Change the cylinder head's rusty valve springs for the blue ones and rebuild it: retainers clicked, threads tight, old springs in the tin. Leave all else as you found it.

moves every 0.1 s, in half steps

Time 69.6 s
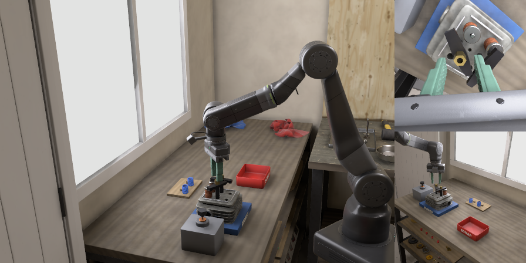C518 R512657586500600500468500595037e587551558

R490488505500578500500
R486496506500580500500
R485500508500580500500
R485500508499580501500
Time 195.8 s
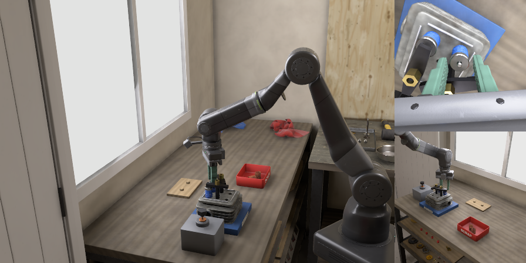C518 R509666601500600500480500598034e578557566

R504466498
R506448500500502500500
R506448500500508500500
R507464498500518500500
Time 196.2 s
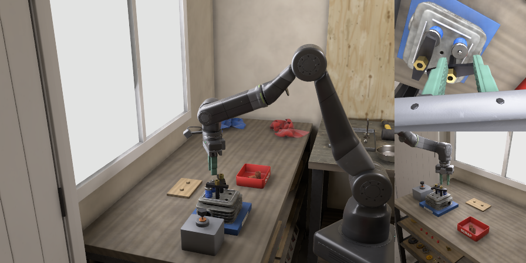C518 R509656601500600500485500599034e582554565

R510482495500532500500
R514492494500552500500
R518496495500568500500
R519498493500576500500
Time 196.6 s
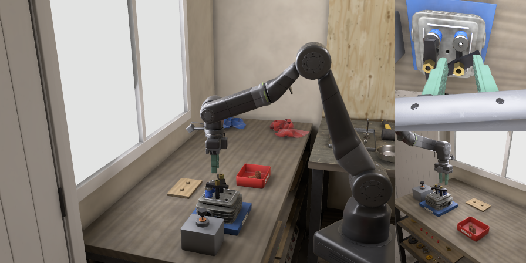C518 R512655599500600500526500596034e585553564

R522500493500580500500
R522500493500580500500
R519500493499580501500
R517506493499582501500
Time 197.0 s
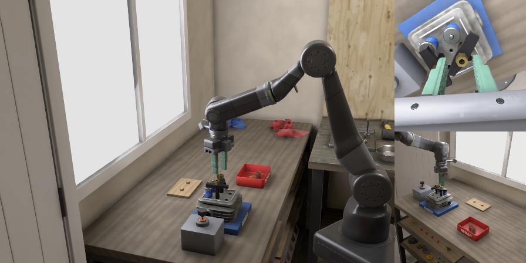C518 R516655598500600500577500564034e588551563

R512514495500578500500
R507520498500568500500
R503524500500552500500
R503526500500534500500
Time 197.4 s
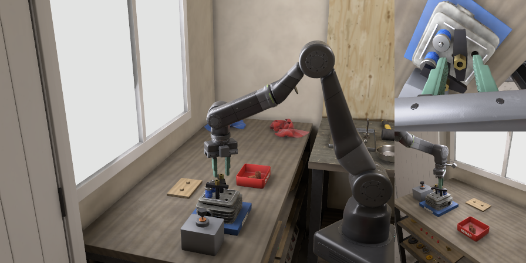C518 R517660598500600500597500524034e587552563

R503524500500516500500
R503522500500506500500
R503516500500502500466
hold
